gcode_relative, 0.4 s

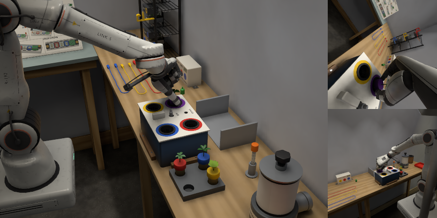R 574 152 139, 49 1 -87, -2 100 0, 18, tips 21 39 176, 21 94 178, 9 64 89, -15 61 80, -31 59 72. Base. Camera 303 -970 800, 17 83 -52, 97 -22 -3

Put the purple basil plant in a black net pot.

G91 G1 X0.0 Y0.0 Z0.0 A0.0 B0.0 C0.0 S20.8
M100 (thumb) 0.2 -7.9 1.9
M100 (index) -0.4 9.4 2.0
